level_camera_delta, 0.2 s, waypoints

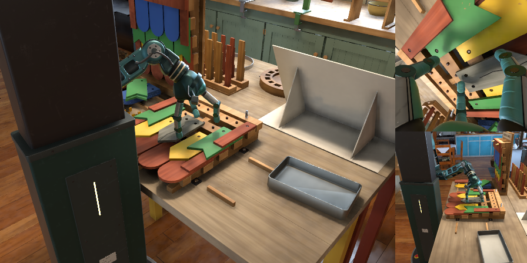R 10 541 945, 26 96 9, -92 22 31, 97, tips 0 -55 152, 69 40 154, -30 17 154. Base. Camera 633, 1 53 85, 100 -1 0

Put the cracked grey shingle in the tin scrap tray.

R500500500500500500495t500498501i497499500m507496499 B500500500
